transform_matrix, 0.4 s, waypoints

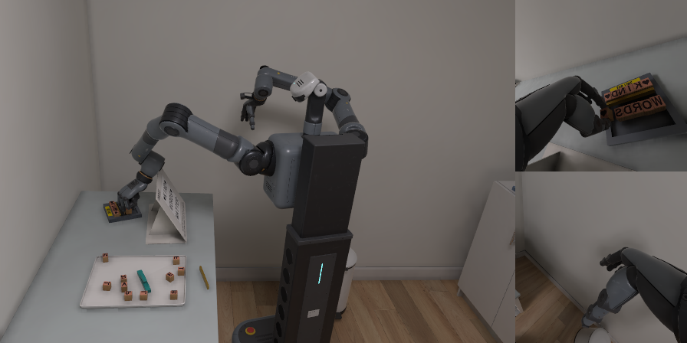R 498 85 331, 0 0 -100, 100 0 0, 96, tips 17 -13 122, 29 106 123, 6 107 125, -18 107 121. L 318 628 48, 10 1 -99, 40 -92 3, 7, tips 16 -29 123, 25 -62 125, 6 -45 63, -13 -42 57. Base. Camera -1256 693 959, 85 -32 -42, -32 -94 8
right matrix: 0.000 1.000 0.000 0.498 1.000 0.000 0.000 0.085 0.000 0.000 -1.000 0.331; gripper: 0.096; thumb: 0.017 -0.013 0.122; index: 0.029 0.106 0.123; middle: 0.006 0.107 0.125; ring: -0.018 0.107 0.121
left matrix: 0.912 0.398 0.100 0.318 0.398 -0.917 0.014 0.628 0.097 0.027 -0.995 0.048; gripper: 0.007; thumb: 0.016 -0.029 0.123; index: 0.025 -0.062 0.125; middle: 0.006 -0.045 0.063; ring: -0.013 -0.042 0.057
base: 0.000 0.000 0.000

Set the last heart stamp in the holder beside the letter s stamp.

left matrix: 0.909 0.397 0.127 0.322 0.398 -0.917 0.017 0.629 0.123 0.035 -0.992 0.044; gripper: 0.000; thumb: 0.020 -0.039 0.120; index: 0.024 -0.052 0.122; middle: 0.006 -0.044 0.064; ring: -0.013 -0.043 0.057
